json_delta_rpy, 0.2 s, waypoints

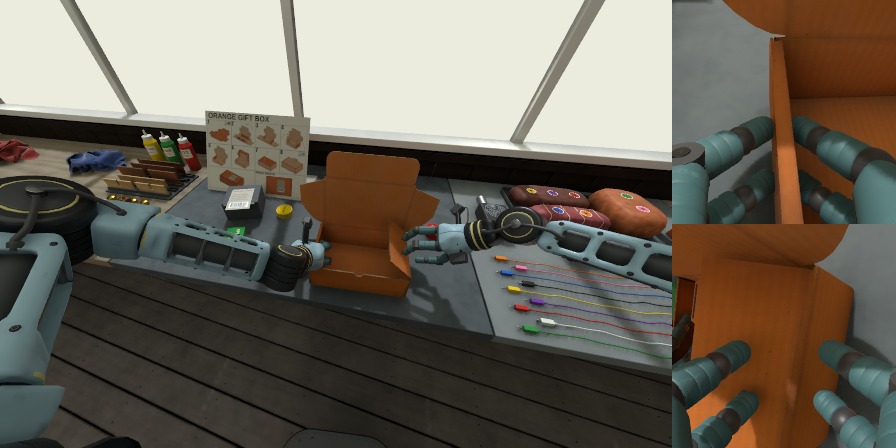R 523 -150 103, 29 66 -69, 13 -74 -66, 41, tips 19 -28 131, 19 29 131, -19 28 131, -19 -25 130. L 535 100 58, 76 -12 -64, -13 -99 3, 6, tips 19 9 132, 19 -13 131, -19 -11 127, -19 10 126. Base. Head 6 43. Camera 136 7 534, 73 7 -68, 10 -99 0

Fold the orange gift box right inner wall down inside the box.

{"right": {"position": {"x": 1.4, "y": 17.9, "z": -13.2}, "rotation": {"roll": -4.5, "pitch": 0.0, "yaw": -1.5}, "thumb": {"thumb_x": 0.0, "thumb_y": 0.6, "thumb_z": -0.5}, "index": {"index_x": 0.0, "index_y": 0.4, "index_z": 0.0}, "middle": {"middle_x": 0.0, "middle_y": 0.3, "middle_z": 0.1}, "ring": {"ring_x": 0.0, "ring_y": -5.0, "ring_z": 1.0}}, "left": {"position": {"x": -0.4, "y": -1.2, "z": 0.5}, "rotation": {"roll": -0.1, "pitch": 0.0, "yaw": -0.1}, "grip": 0.00, "thumb": {"thumb_x": -0.1, "thumb_y": -4.5, "thumb_z": -1.7}, "index": {"index_x": 0.0, "index_y": 6.0, "index_z": 1.0}, "middle": {"middle_x": 0.0, "middle_y": 14.7, "middle_z": -7.8}, "ring": {"ring_x": 0.0, "ring_y": -7.8, "ring_z": -3.5}}}
